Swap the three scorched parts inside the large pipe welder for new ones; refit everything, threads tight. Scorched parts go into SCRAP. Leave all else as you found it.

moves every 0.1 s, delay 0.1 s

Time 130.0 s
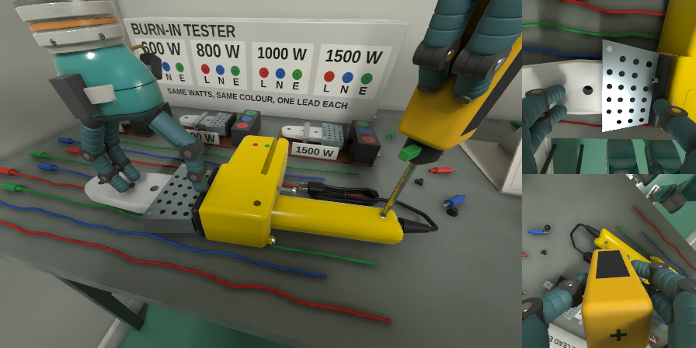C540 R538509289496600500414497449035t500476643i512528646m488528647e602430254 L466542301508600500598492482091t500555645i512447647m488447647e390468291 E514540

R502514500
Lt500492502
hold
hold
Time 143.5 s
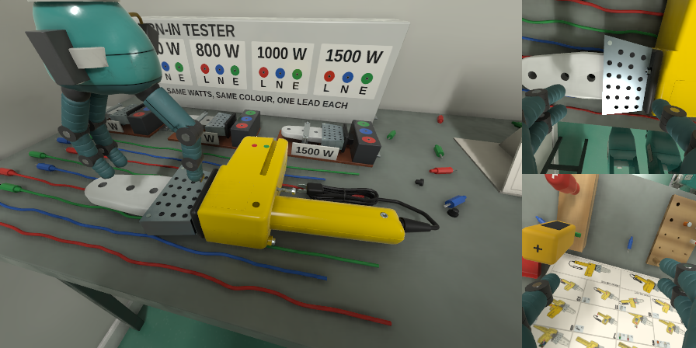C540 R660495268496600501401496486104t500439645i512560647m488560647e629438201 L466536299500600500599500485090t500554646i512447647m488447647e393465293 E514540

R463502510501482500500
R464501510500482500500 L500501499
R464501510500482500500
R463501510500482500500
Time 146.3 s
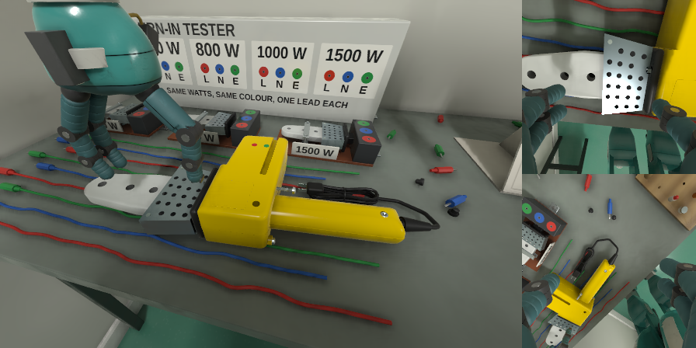C540 R553498297499600500556501417104t500439645i512560647m488560647e609430245 L466535299500600500599500485090t500554646i512447647m488447647e393465293 E514540

R460519510500483500500
R458525512501484500500
R457529512501484500500
R457529511500484500500e467514529
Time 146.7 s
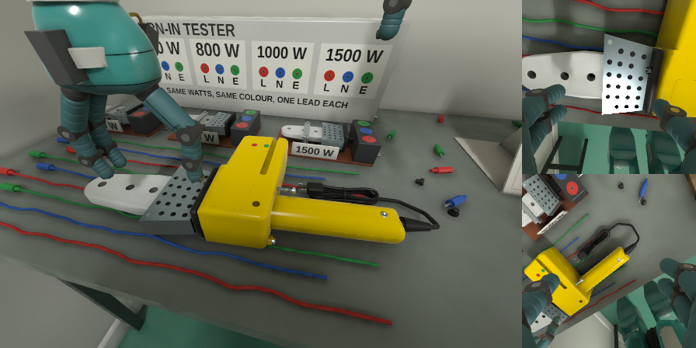C540 R535509302500600500575501434104t500439645i512560647m488560647e598436259 L466536299500600500599500485090t500554646i512447647m488447647e393465293 E514540

R457530511500483500500e464515527
R458530511501483500500
R459532511501484500500
R458530512501484500500
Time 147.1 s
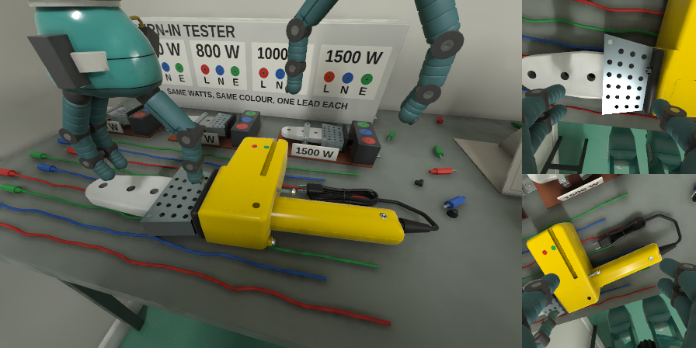C540 R520522305500600500588500452104t500439645i512560647m488560647e583444269 L468537297500600500599500484090t500554646i512447647m488447647e395466292 E514540

R458529511500484500500
R460529510500485500500
R467524509501487500500
R476517506501491500500
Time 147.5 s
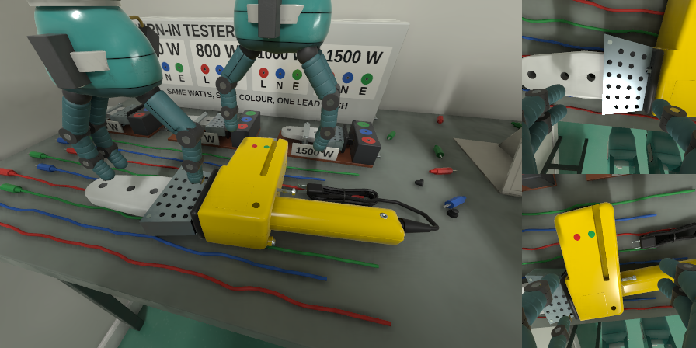C540 R502535310500600500597500476104t500439645i512560647m488560647e566454275 L468536297500600500599500484090t500554646i512447647m488447647e395466292 E514540

R488508503501495500500
hold
R500500500
hold
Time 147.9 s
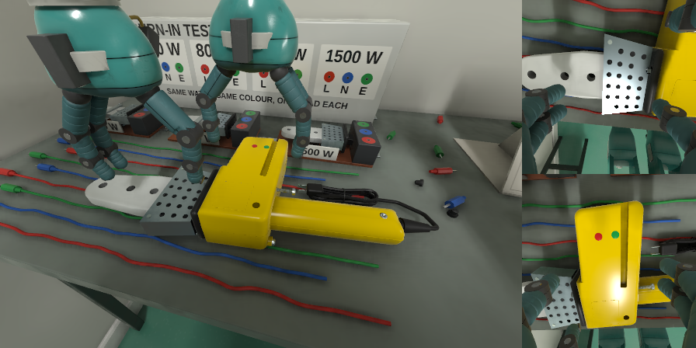C540 R500536310500600501598500478104t500439645i512560647m488560647e562456276 L468536297500600500599500484090t500554646i512447647m488447647e395466292 E514540

hold
hold
hold
R500499499
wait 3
R501507501499501500500 L500506500
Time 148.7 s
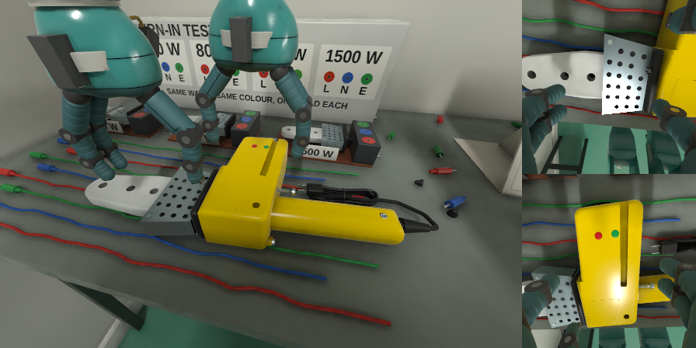C540 R500536310500600501598500478104t500439645i512560647m488560647e563456276 L468536297500600500599500484090t500554646i512447647m488447647e395466292 E514540

R502514501 L500511501
R502516500 L500513501
R501513501 L500512500
R500513500 L499511499
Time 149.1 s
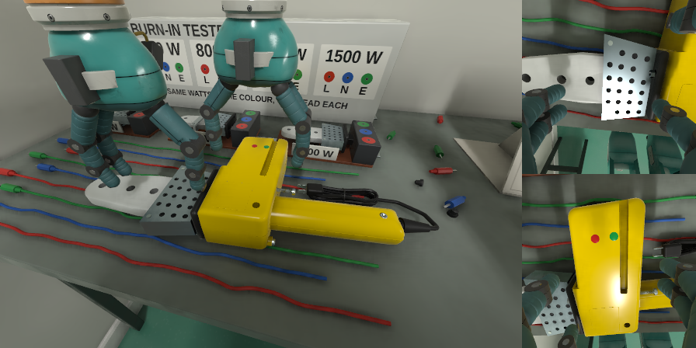C540 R500541310500600500597500477104t500439645i512560647m488560647e562460276 L468541298500600500599500484090t500554646i512447647m488447647e395469292 E514540

R500513500 L499508499
R500512500 L499507499
R500511500
R500507501 L499506499
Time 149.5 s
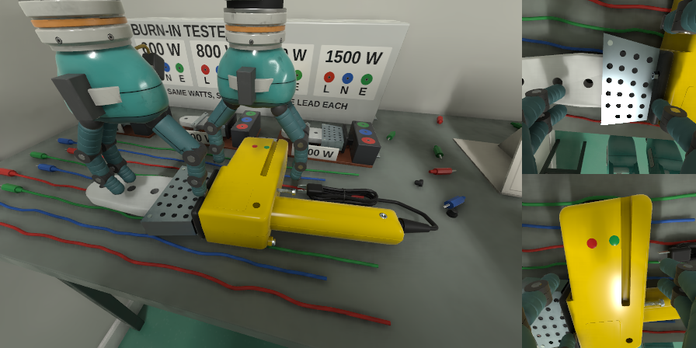C540 R500548310500600500597500477104t500439645i512560647m488560647e561463276 L468542298502600500599498484089t500554645i512447647m488447647e394469291 E514540

hold
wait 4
R501499501 Lt500501501
hold
hold
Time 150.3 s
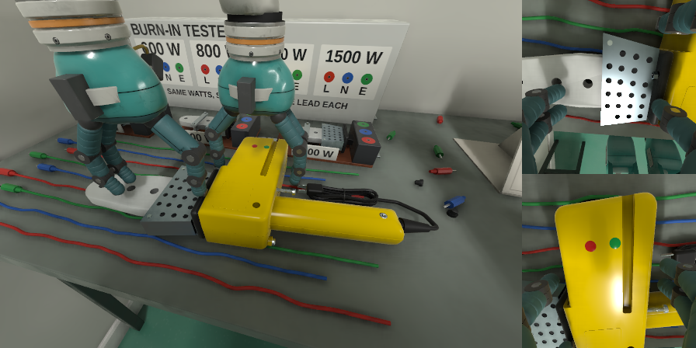C540 R500548310500600500597500477104t500439645i512560647m488560647e561463276 L468542297503600500599497484090t500554646i512447647m488447647e394469291 E514540

hold
Rt500512500i500492500m500492500
Rt500515500i500488500m500488500
Ri500488500m500488500
Rt500496500i500488500m500488500 Lt500501500
Rt500498501i500498500m500498500 Lt500501500
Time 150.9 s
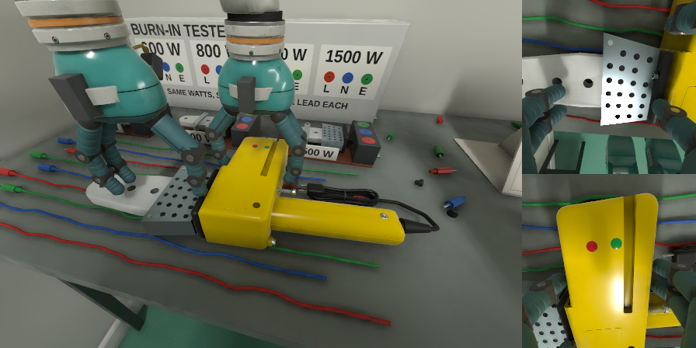C540 R500548311500600500597500477084t500448645i512549647m488549647e561464276 L468542298503600500599497484090t500554646i512447647m488447647e394469291 E514540

Rt500518500i500486500m500487500
Rt500539495i500473497m500474497
Rt500546490i500466494m500466494
Ri500466494
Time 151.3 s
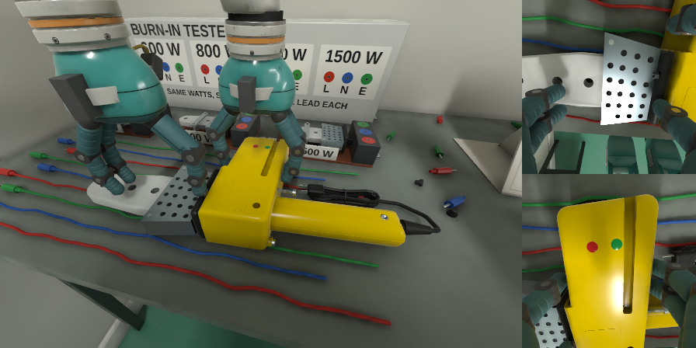C540 R500548311500600500597500477080t500450646i512546647m488546647e561463276 L468542298503600500599497484091t500555645i512447647m488447647e394469291 E514540

Rt500549486i500459490m500460490
hold
Lt500500501
hold
R500499500
R500498500
R500496500 Lt500499501
R500495500
R500494501
R500493501
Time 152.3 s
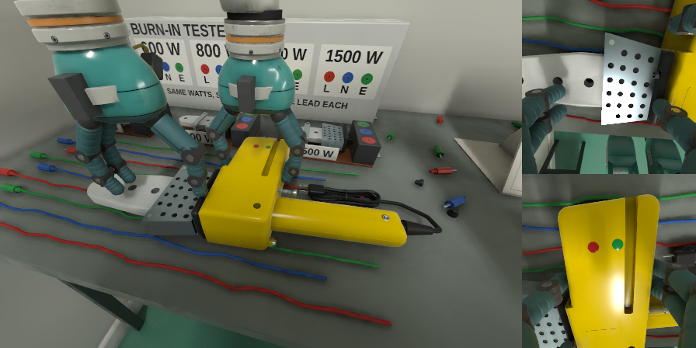C540 R499547312501600500597499477079t500450645i512546647m488546647e560463278 L466542299503600500599497484090t500555646i512447647m488447647e392469292 E514540

R500493501 Lt500499500
R500493501
hold
hold
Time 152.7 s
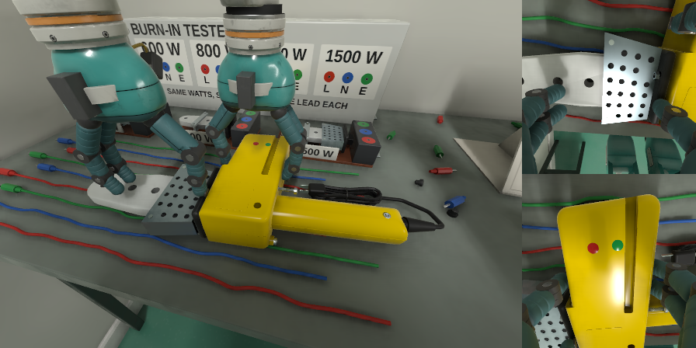C540 R501546310501600500597499477079t500450645i512546647m488546647e561462276 L468542297503600500599497484091t500555645i512447647m488447647e394469291 E514540

hold
R500495500 Lt500498501
R500494500
R499493500
R499493501 Lt500497501
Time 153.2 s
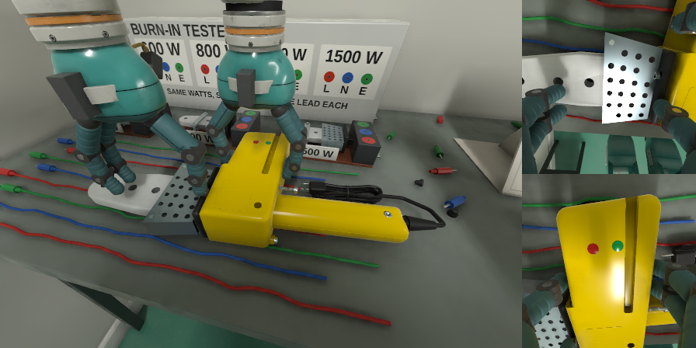C540 R501546310501600500597499477079t500450645i512546646m488546647e561462276 L468542297503600500599497484091t500555645i512447647m488447647e394469291 E514540

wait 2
Lt500497501
hold
Lt500496501
R500495500
R500494500
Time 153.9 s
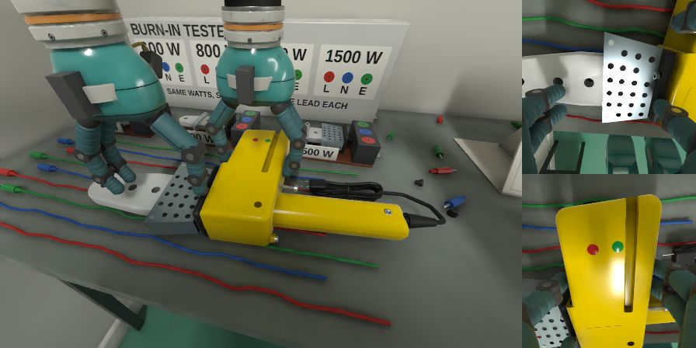C540 R500545311501600500597499478079t500450645i512546646m488546647e561462276 L468542297504600500599496484091t500555645i512447647m488447647e393469291 E514540

R500493500
R500493500
hold
hold
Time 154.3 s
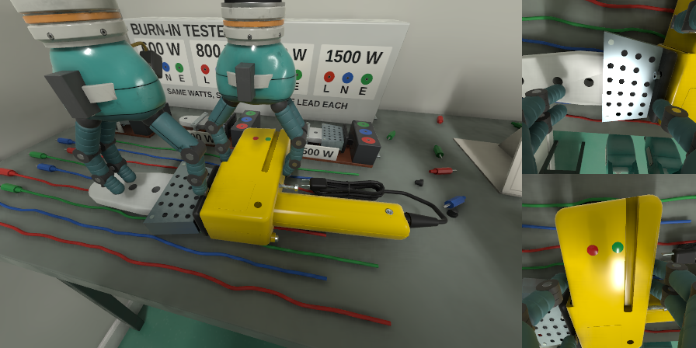C540 R501545310502600501597499477079t500450645i512546646m488546647e561461276 L468542297504600500599496484091t500555645i512447647m488447647e393469291 E514540

R499495501 Lt500496502
hold
Lt500495502
hold
R500494500 L498509500499499505500t500495501
R500493500
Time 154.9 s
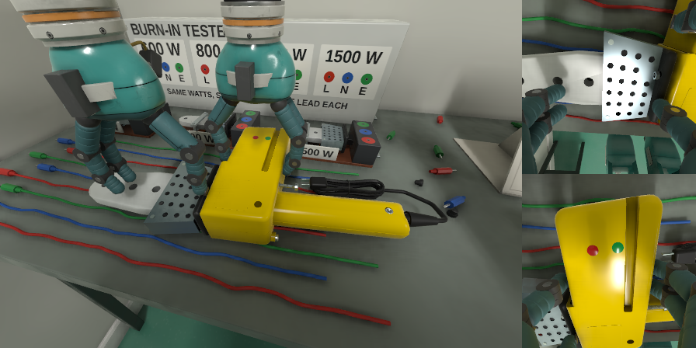C540 R500544311501600501597499478079t500450645i512546646m488546647e561461276 L468542297504600500599496484089t500554646i512447647m488447647e393469291 E514540

R500494500
R500500499 Lt500498500
R500501499 Lt500499500
hold
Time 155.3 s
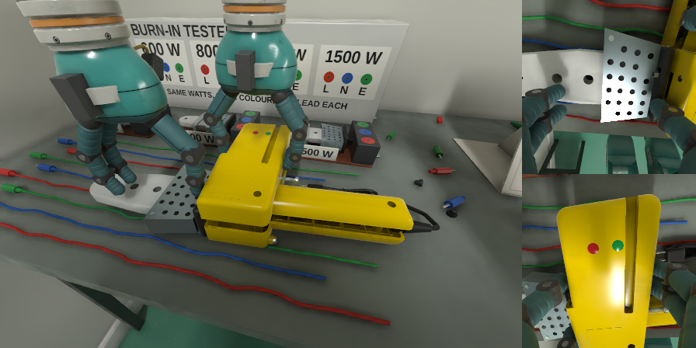C540 R500542311500600501597500477079t500450645i512546646m488546647e562460276 L468542297503600500599497484088t500552646i512447647m488447647e394469291 E514540

Lt500500501
Lt500500501
R500499499
R500494499 Lt500501500
R500491499
R500489499 L499506499t500501500
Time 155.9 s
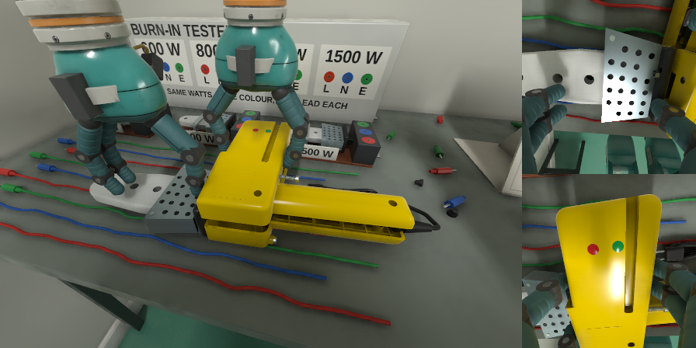C540 R500540311500600501597500478079t500450645i512546646m488546647e562458276 L468542297503600500599497484089t500553646i512447647m488447647e394469291 E514540

R500486499 Lt500501500
R502481497498500500500
R507483492498496500500 Lt500501500
R517492485499490500500
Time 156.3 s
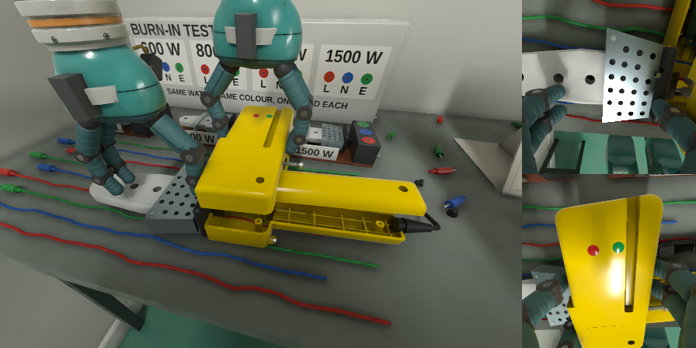C540 R501532309500600501598500481079t500450645i512546646m488546647e565454275 L468542297503600500599497484089t500554645i512447647m488447647e394469291 E514540

R526501479499485500500e530492494
R530504476499482500500 Le506500505
R530504476500481500500
R530503476500482500500 Lt500502501
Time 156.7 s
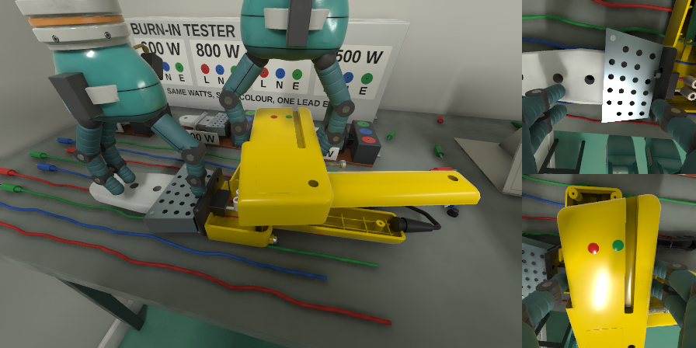C540 R512532301499600501600501507079t500450645i512546646m488546647e578451274 L466542299503600500599497485089t500554645i512447647m488447647e392468293 E514540

R529503476499482499500
R529504476499481499500
R530504476500481499500
R530503476500482499500
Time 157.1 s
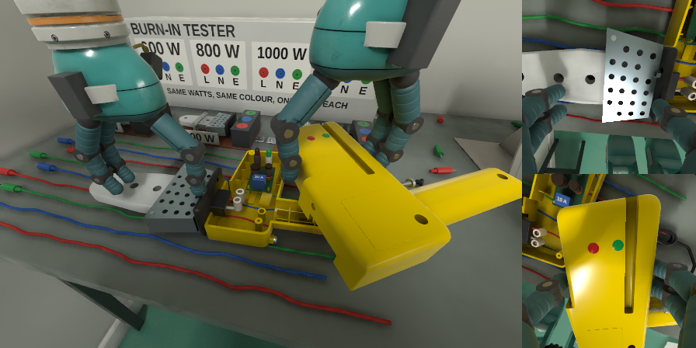C540 R525534290499600501593500536079t500450645i512546646m488546647e592450267 L466542299503600500599497485090t500554645i512447647m488447647e392468292 E514540

R529503476500482500500
R529503476500482500500 Lt500502501
R529503476499482499500e525495479
R529503476499482499500e524494478
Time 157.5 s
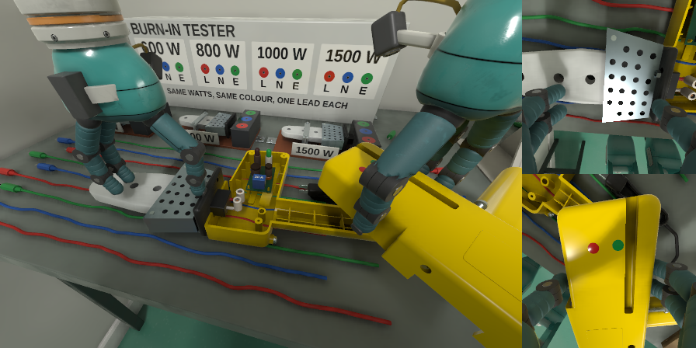C540 R538535279499600501580500560079t500450645i512546646m488546647e604449258 L466542299503600500599497485089t500554646i512447647m488447647e392468292 E514540

R529503477500481499500
R529503477500481499500
R529503477500482499500
R529504477500482499500
